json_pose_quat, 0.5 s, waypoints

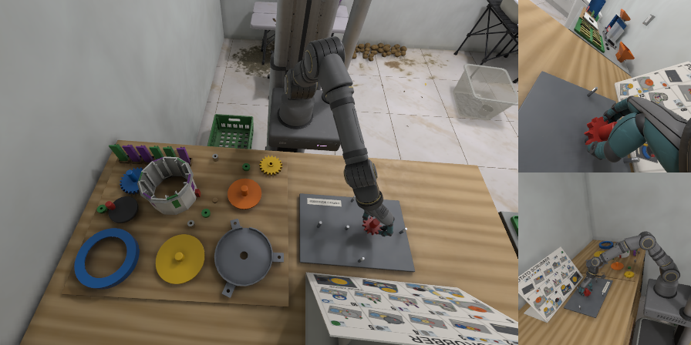R 533 227 899, 0 0 -100, 57 82 0, 35, tips 13 17 104, 17 63 105, 4 65 105. Base. Camera 830 -87 1621, -53 -4 -85, -8 100 0
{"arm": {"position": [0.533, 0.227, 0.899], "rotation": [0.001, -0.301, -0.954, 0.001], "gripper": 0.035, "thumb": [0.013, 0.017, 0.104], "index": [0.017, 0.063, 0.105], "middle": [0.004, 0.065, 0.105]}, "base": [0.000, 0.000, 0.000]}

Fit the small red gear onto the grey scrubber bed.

{"arm": {"position": [0.533, 0.224, 0.890], "rotation": [-0.018, -0.301, -0.953, 0.012], "gripper": 0.021, "thumb": [0.015, 0.039, 0.098], "index": [0.017, 0.048, 0.101], "middle": [0.004, 0.055, 0.102]}, "base": [0.001, 0.000, 0.000]}
